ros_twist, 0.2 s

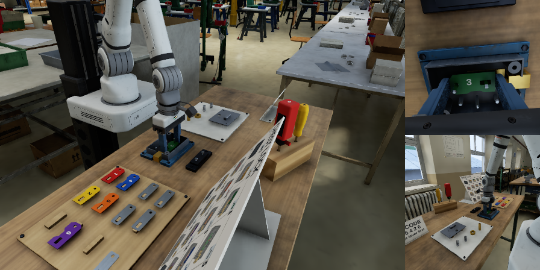R 413 -147 17, 0 0 -100, -1 -100 0, 64. Base. Camera 843 -729 490, -40 75 -52, 87 48 2

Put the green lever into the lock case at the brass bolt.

twist: {linear: {x: 0.001, y: 0.001, z: -0.015}, angular: {x: 0.00, y: 0.00, z: 0.00}}
gripper: {position: 0.056}
cmd_vel: {linear: {x: 0.000, y: 0.000}, angular: {z: 0.00}}
